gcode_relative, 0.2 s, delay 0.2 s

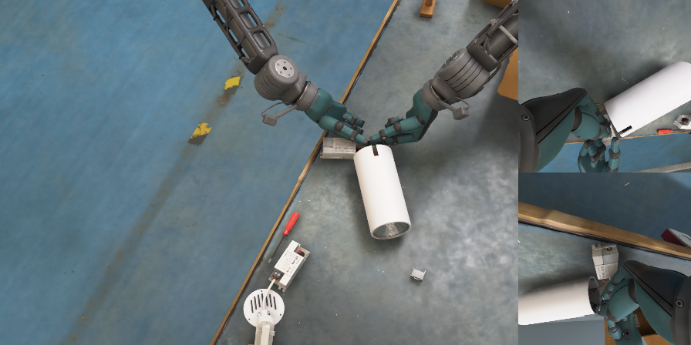R 474 270 64, 26 97 5, -41 16 -90, 3, tips 15 34 124, 16 59 125, 6 44 70, -10 41 62. L 462 297 66, 60 -77 -22, 13 -17 98, 0, tips 15 -42 125, 16 -52 126, 7 -44 68, -10 -41 61. Base. Camera 1242 498 1352, -42 -27 -87, -42 90 -8

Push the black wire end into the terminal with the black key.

T1 G91 G1 X0.0 Y0.0 Z0.0 A0.0 B0.0 C0.0 S1.8
T1 M100 (middle) 0.0 0.0 0.9
